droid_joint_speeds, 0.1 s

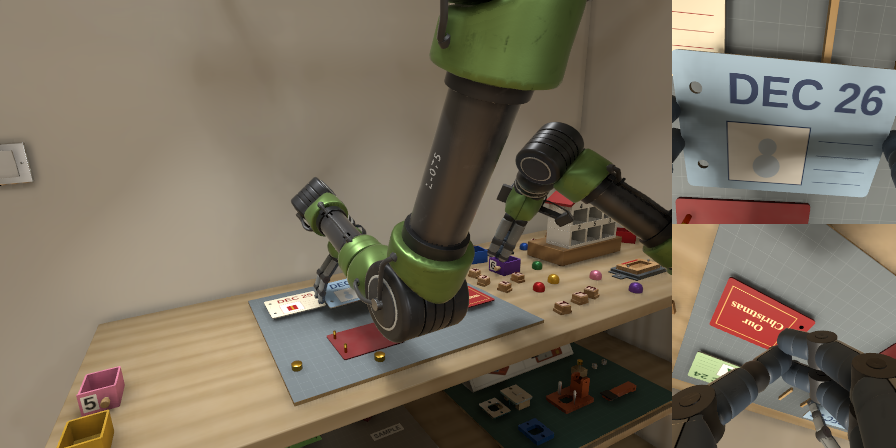R joints -38 -12 139 -47 -101 -102, 402 -90 158, 35 14 -93, -58 81 -10, 0, tips 0 -4 144, 12 5 146, -12 5 146. L joints 2 17 91 42 -98 95, 600 160 62, 16 -2 -99, 0 -100 2, 126, tips 0 73 145, 12 -71 146, -12 -71 146. Torso joints 613. Base. Camera -150 474 415, 90 -35 -24, -38 -92 -7

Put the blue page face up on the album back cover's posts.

[-0.01, 0.00, 0.01, -0.01, -0.01, 0.00, 1.00, 0.000, 0.000, 0.000, 0.000, 0.000, 0.000, 0.000, 0.000, 0.000, 0.06, 0.01, -0.10, -0.06, -0.23, 0.09, 0.12, 0.000, 0.000, 0.000, 0.000, 0.000, 0.000, 0.000, 0.000, 0.000, 0.000, 0.000, 0.000, 0.00]
